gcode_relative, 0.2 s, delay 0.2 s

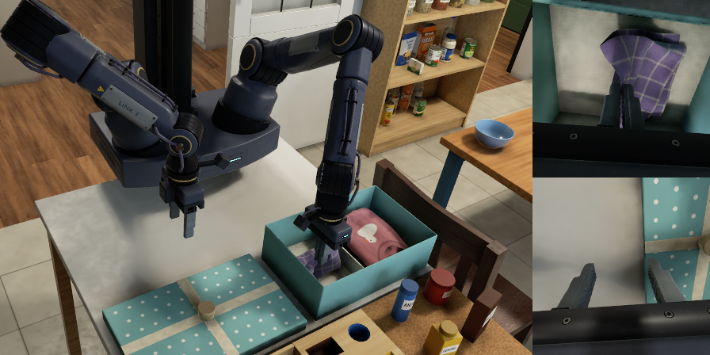R 376 -188 152, -1 -1 -100, 100 1 -1, 60. L 536 90 68, 3 0 -100, -100 -6 -3, 3. Base. Camera 1202 -579 945, -66 48 -58, 53 84 10

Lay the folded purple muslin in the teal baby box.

T2 G91 G1 X11.3 Y0.5 Z-6.3 A0.1 B-0.5 C0.0 S0.0
